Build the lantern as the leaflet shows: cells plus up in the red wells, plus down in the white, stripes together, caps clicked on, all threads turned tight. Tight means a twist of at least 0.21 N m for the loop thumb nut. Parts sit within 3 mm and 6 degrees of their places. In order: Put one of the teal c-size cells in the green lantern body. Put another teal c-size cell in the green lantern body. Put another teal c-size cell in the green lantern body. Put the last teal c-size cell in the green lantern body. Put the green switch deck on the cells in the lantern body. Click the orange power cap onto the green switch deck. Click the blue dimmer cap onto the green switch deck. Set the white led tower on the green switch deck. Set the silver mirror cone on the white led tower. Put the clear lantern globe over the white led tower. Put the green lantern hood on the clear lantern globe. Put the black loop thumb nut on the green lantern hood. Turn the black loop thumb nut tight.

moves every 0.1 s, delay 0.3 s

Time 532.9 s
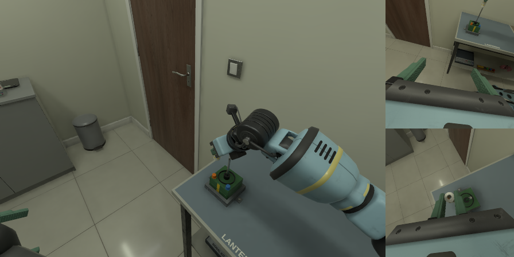C535 R520599360470579554587500549020e589575276 L408607300559553561571504429110e394600194

R507508503
R501509500
R500508500
hold
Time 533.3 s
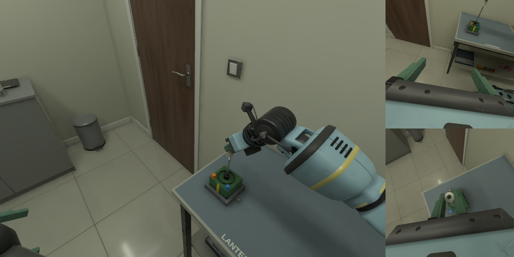C535 R531601365471579554588500548020e593575275 L408607300559553561571504429110e394600194

hold
R500500500
hold
R500503500
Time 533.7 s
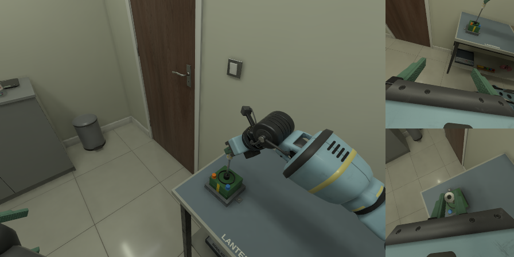C535 R531604365471579554588500548020e593576274 L408607300559553561571504429110e394600194

R500514500
R500527500
R500537500
R500540500
R500534499
R500524499
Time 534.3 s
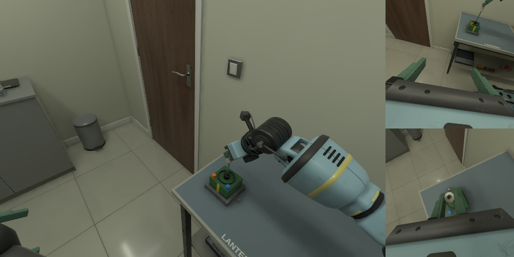C535 R531610365471579554588500548020e592579273 L408607300559553561571504429110e394600194

R500517500
R501513500500500500512
R500507500
hold
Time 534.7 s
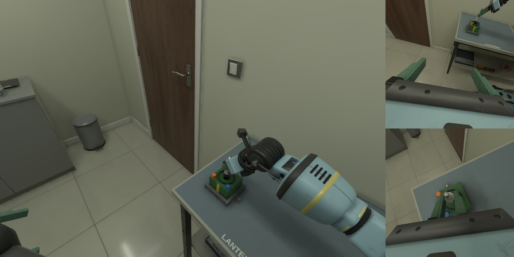C535 R531624365471579554588500548020e591585271 L408607300559553561571504429110e394600194

hold
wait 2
R501485499
R501469499
R501453499
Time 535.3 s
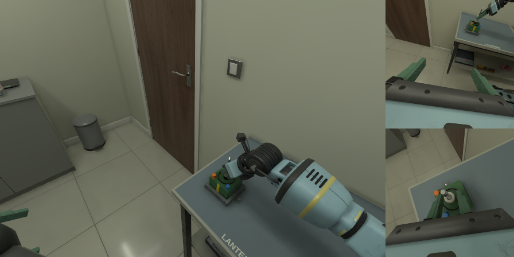C535 R531628365471579554588500548032e590587270 L408607300559553561571504429110e394600194

R500445499
R499447501497504501500
R501458502494510501500
R514470503492520500500
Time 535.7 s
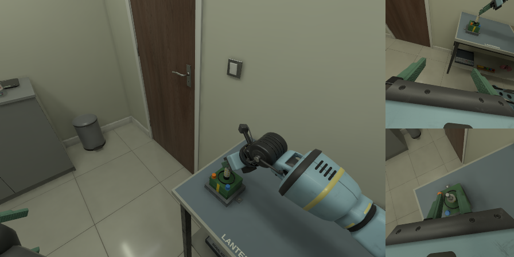C535 R531616364471579554588500548032e592582272 L408607300559553561571504429110e394600194

R531480502490528499500
R547484499492529499500
R559483495496527498500
R564483490499525497500
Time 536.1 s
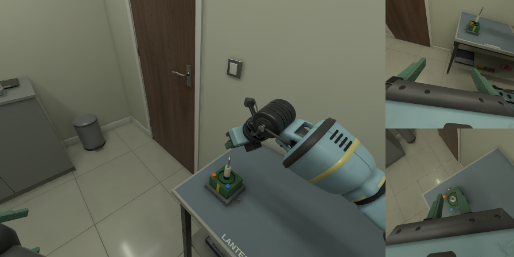C535 R534597365479583552594503533032e591571277 L408608300559553561571503429110e394600194

R563483487500522497500
R561484484500520497500
R560484481501519498500
R559483478502518498500
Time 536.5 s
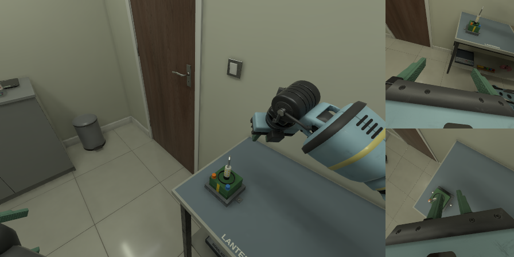C535 R558589363502587550600502491032e598565275 L408607300559553561571504429110e394600194

R559484475502517497500
R557485472502517497500
R555486469502516498500
R553486466502516498500
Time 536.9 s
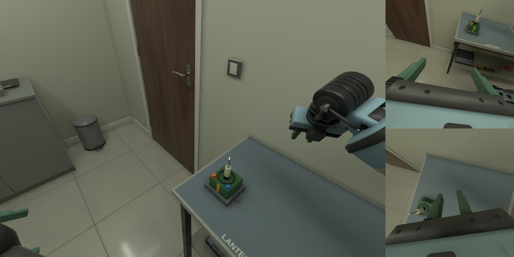C535 R584582355520585548593500463032e611563266 L408607300559553561571503429110e394600194

R552486463503516498500
R549488460503515497500
R546490458502515497500e524492462
R541496459502514498500e521491461
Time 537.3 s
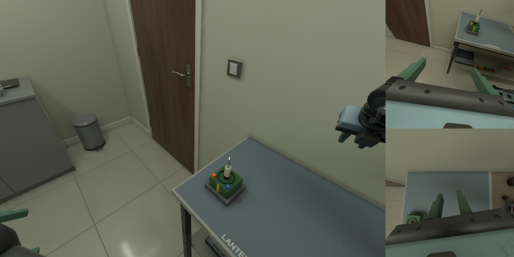C535 R609576341534583544581499441032e624561254 L408607300559553561571503429110e394600194

R535504463502512499500
R525519473501508499500
R515532484501505499500
R507532493
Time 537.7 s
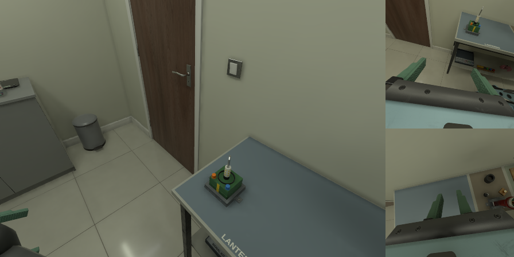C535 R630572323547579539565499424032e634558237 L408607300559553561571504429110e394600194

R502525498
R500513500
hold
R500500500
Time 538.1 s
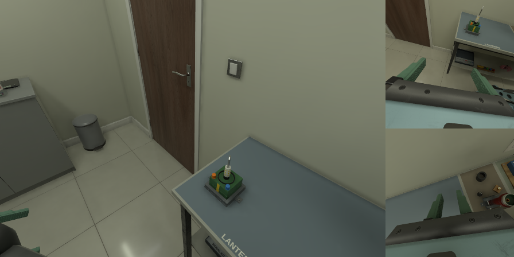C535 R637583315551578536558500419032e638562227 L408608300559553561571504429110e394600195

hold
hold
B500498498
B501496496
B501493493
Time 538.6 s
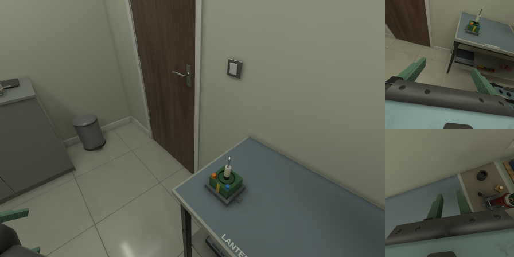C535 R637586315551578536558500419032e638563226 L408608300559553561571504429110e394600195

B502490490
B502487487
B503484484
B503481481
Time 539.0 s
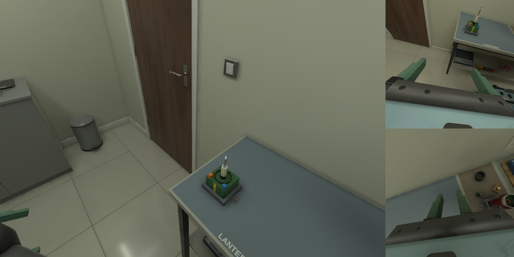C535 R637586315551578536558500419032e637563226 L408608300559553561570503429110e394600194

B503478479
B503476477
B504474475
B504472472
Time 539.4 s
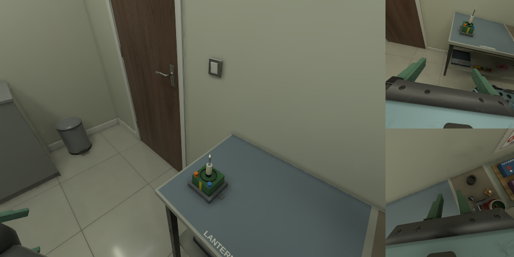C535 R637586315551578536558500419032e637563227 L408608300559553561570503429110e393600194

B505470470
B505468468
B505466466
B505465465
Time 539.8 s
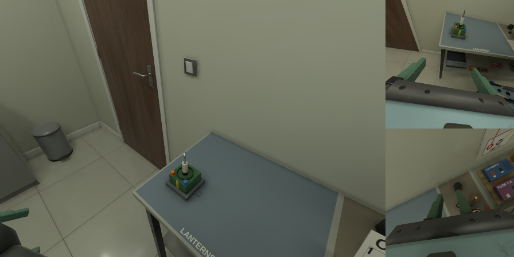C535 R637586315551578536558500419032e636563228 L408608300559553561570503429110e393600194

B505464464
B505463463
B505462462
B505461462
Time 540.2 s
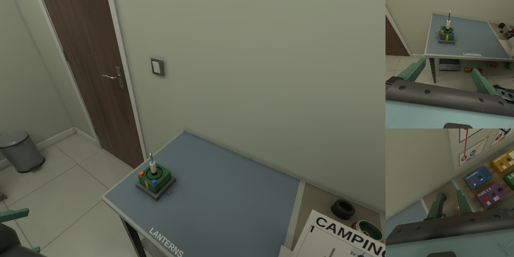C535 R637586315551578536558500419032e636563228 L408608300559553561570503429110e392600193

B506461462
B506461461
B505461461
B505461462
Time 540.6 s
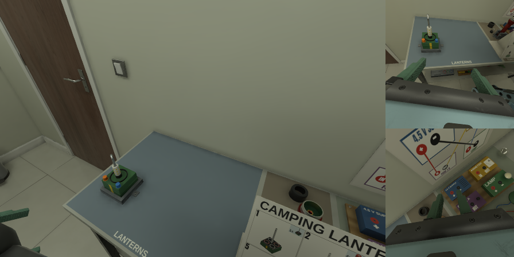C535 R637586315551578536558500419032e635563228 L408608300559553561570503429110e392600193

B505462462
B505463463
B505463464
R499500500 B505464465
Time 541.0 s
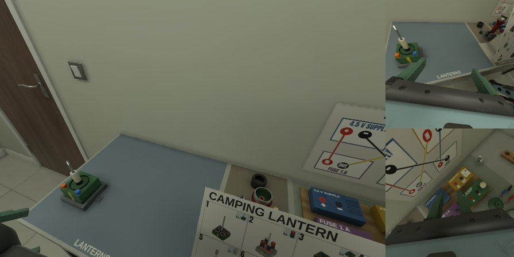C535 R637586315550578536558500419032e635563228 L408608300559553561570504429110e392600193

B505466467
B505468468
B505471470
B504472472
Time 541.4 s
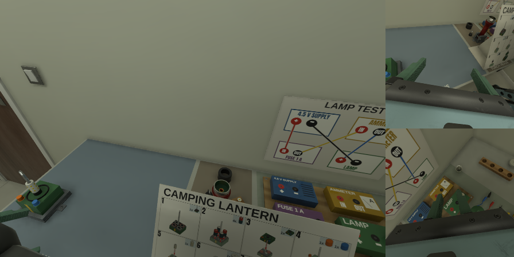C535 R637586315550578536558500419032e635563228 L408608300559553561571504429110e392600193

B504474475
B504476477
B503479479
B503482481
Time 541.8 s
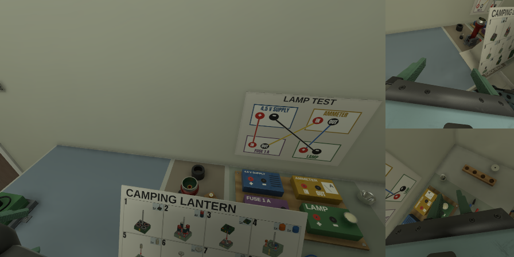C535 R637586315550578536558500419032e636563227 L408608300559553561571503429110e393600194

B502485484
B502487487
B502490490
B501493493
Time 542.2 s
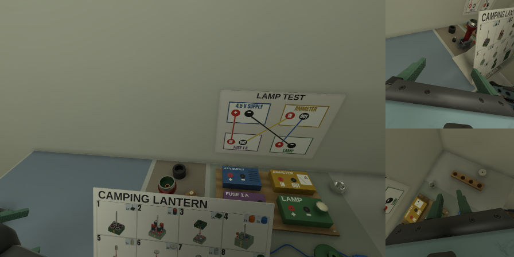C535 R637586315550578536558500419032e637563227 L408608300559553561571504429110e393600194

B501496496
hold
hold
R508509498500500500540
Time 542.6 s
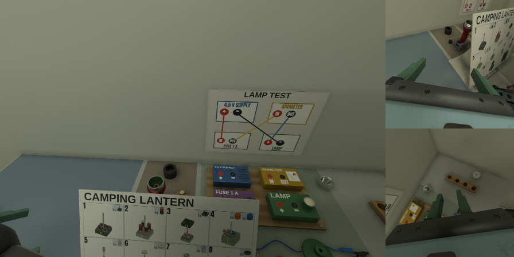C535 R637586315550578536558500419032e637563226 L408608300559553561571504429110e393600194

R518520494
R528531490500501500500
R534537489
R537541488
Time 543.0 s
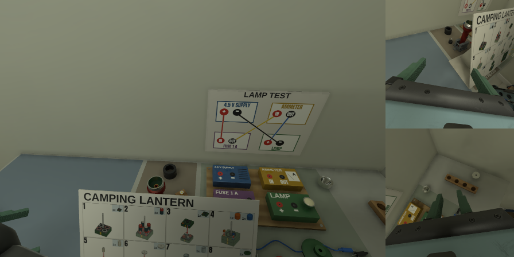C535 R640589315550578536558500419041e638563225 L408608300559553561571503429110e394600194

R538541488500501500500
R538541488
R538542488
R538542488
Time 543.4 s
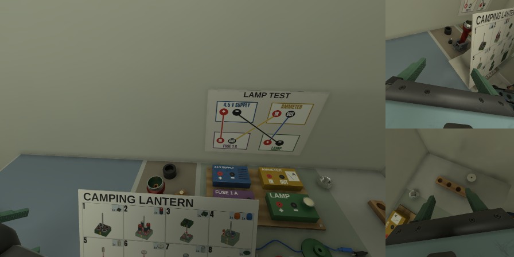C535 R655606310551578536557500418072e639566215 L408608300559553561571504429110e394600195

R538542488500501500500
R536540488
R533537490
R525528492500501499500
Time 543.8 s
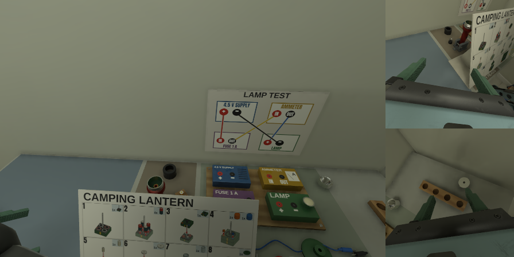C535 R672624305551579535556500417072e639569210 L408608300559553561571504429110e394600195

R516518495
R507508498
hold
R500500500
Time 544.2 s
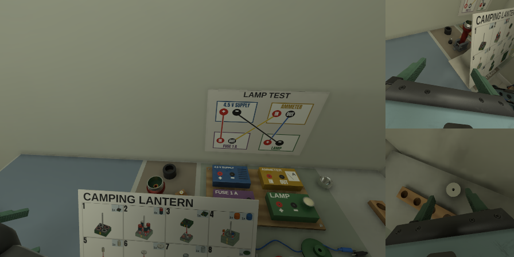C535 R684639301552579534555500417072e638573210 L408608300559553561571504429110e394600195

Re501496501
hold
hold
R506509503
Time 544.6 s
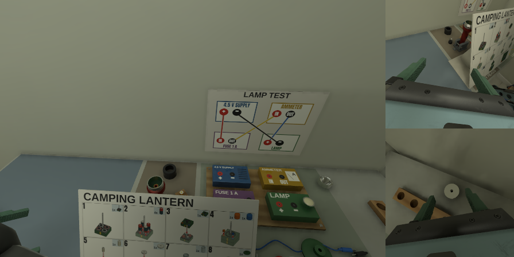C535 R686640301552578534555500417072e638574210 L408608300559553561571504429110e394600195

R512517506
R513522507
R511521506501500501500
R507519504
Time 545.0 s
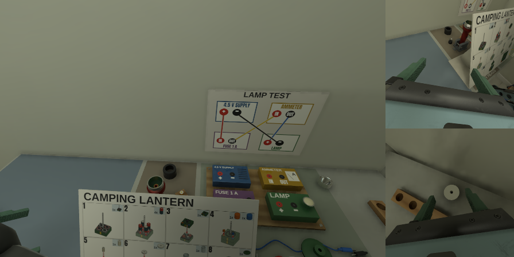C535 R688642302552578534555500417072e638574212 L408608300559553561571504429110e394600195

R504514502
R501508501
hold
hold
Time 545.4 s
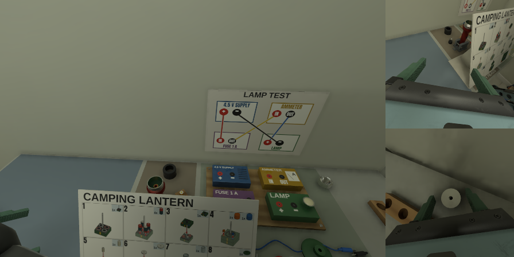C535 R692651304551579535555501417072e635579218 L408608300559553561571504429110e394600195

R500500500500500499464
hold
hold
hold
hold
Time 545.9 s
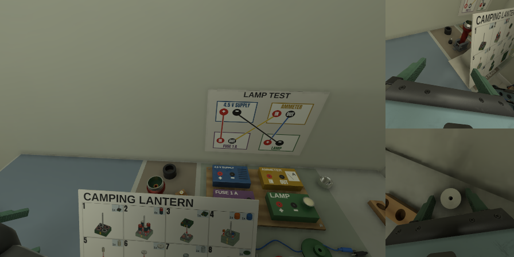C535 R692652304552578535555501417070e634580220 L408608300559553561571504429110e394600195

hold
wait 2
R498489501500499501500
R493477503500498501500
R480470508500494500500
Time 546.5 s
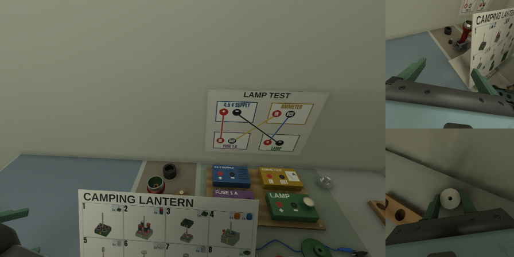C535 R692652304552578535555500417045e634580219 L408608300559553561571504429110e394600195

R464469515500489500500
R457468520500487500500
R455467521500487500500
R454468520500487500500
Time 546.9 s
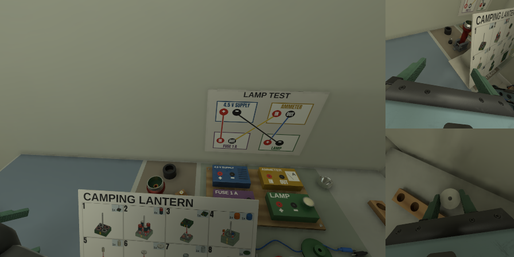C535 R685643307549578538561501421045e636576216 L408608300559553561571504429110e394600195

R454468520500487500500
R454467521500486501500e502490506
R453467521499486501500e502490509
R454467520500487500500e500493511
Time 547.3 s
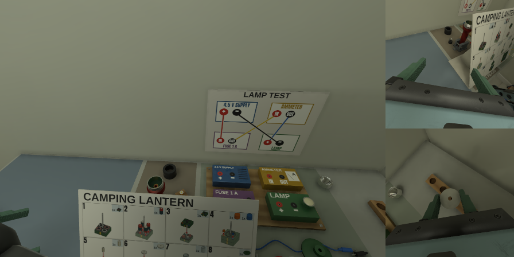C535 R665628315541578547575500434045e638572213 L408608300559553561571504429110e394600195

R453469520500487500500
R454467520500486500500
R454469519499486501500
R456468519500487501500
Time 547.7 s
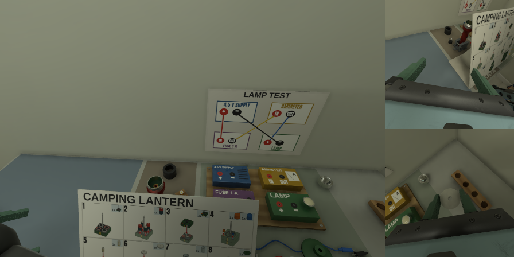C535 R645613324531578555587500451045e639568216 L408608300559553561571504429110e394601195

R459471517500489500500
R469479513500491500500
R480486509500494500500
R491493504
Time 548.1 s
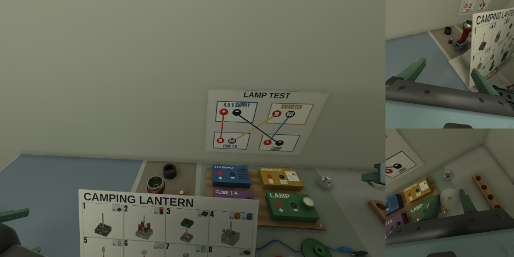C535 R625600332519578559595500469045e637567224 L408608300559553561571504429110e394601195

R497497501
hold
hold
hold
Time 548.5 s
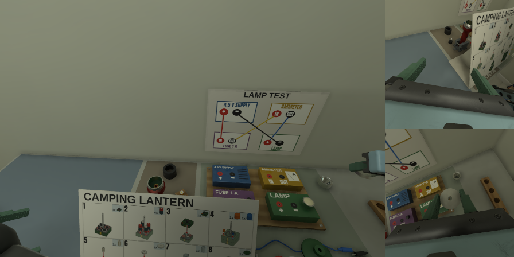C535 R617594335515578560597500476045e636566230 L408608300559553561571504429110e394601195

B500501501
B499504504
B497507507
B496510510
B496513513
B495516515
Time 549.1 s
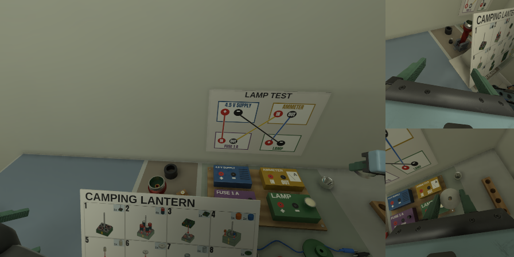C535 R617594335514578560597500476045e636566230 L407608300559553561571504429110e394601195

B494518518
B493521521
B492523523
B491526525
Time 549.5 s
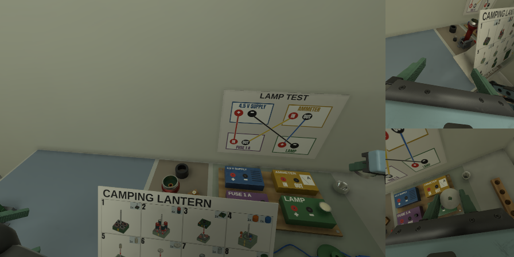C535 R617594335515578560597500476045e637566229 L408608300559553561571504429110e395601195

B491528527
B490529529
B489531531
B488533533
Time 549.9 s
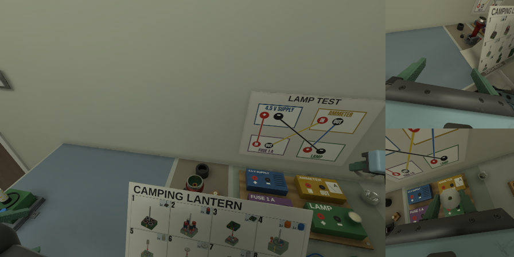C535 R617594335515578560597500476045e637566229 L408608300559553561571504429110e395601196

B488534534
B488535535
B487537537
B486538538
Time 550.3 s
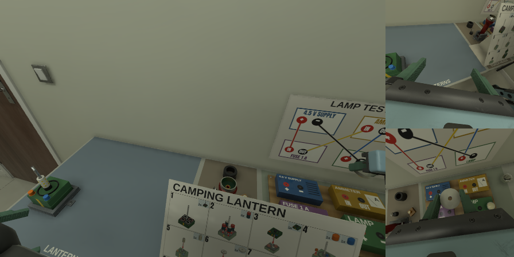C535 R617594335515578560597500476045e638566229 L408608300559553561571504429110e396601196

B486538538
B486538538
B487539538
B487539538
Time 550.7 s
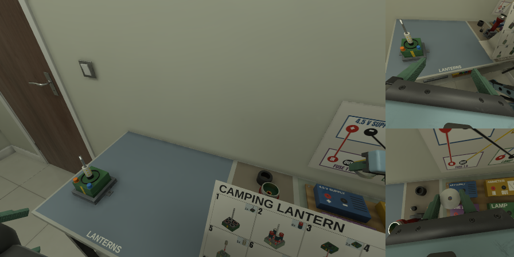C535 R617594335515578560597500476045e638566228 L408608300559553561571504429110e396601196

B486538538
B486538538
B487537538
B487536536
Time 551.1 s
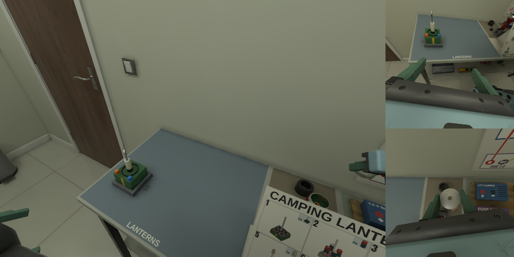C535 R617594335515578560597500476045e638566228 L408608300559553561571503429110e396601196

B488535535
B488534534
B489533532
B489531530
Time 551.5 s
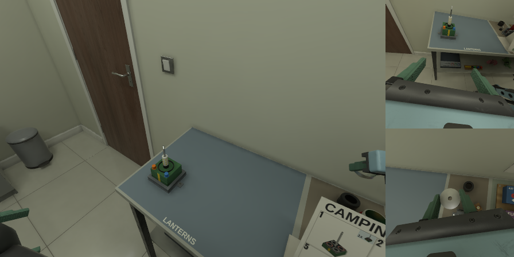C535 R617594335515578560597500476045e638566228 L408608300559553561571503429110e396601196

B490529529
B491527527
B492524524
B492522522
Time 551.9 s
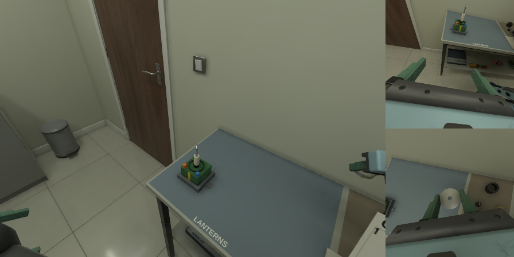C535 R617594335515578560597500476045e638566229 L408608300559553561571503429110e396601196

B493520520
B494517517
B495515514
B496512512
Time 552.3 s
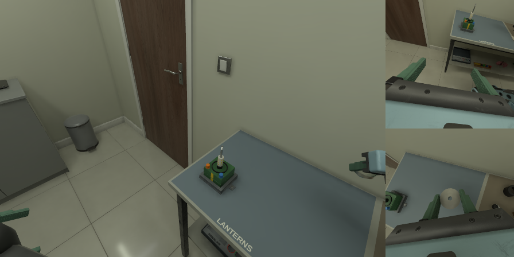C535 R617594335515578560597500476045e637566229 L408608300559553561571503429110e395601195

B497509509
B498506506
B499503503
hold
